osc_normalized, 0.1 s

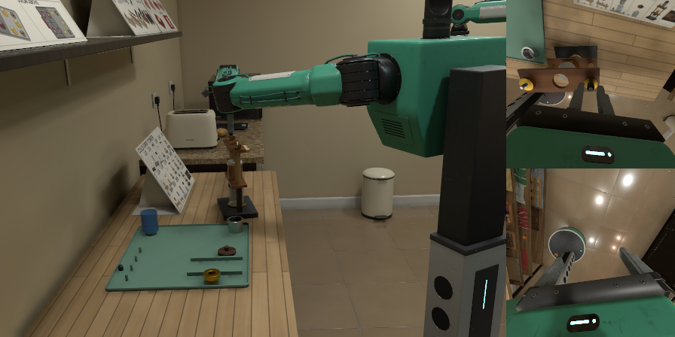R 374 -446 1349, 0 0 -100, 0 -100 0, 110. L 748 321 1160, 0 0 -100, 90 -44 -1, 25. Camera -974 1066 1555, 86 -42 -29, -44 -90 -3

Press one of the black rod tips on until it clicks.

[0.000, 0.000, 0.000, 0.000, 0.000, 0.000, -1.00, 0.000, 0.001, -0.021, 0.000, 0.000, 0.000, 0.55]
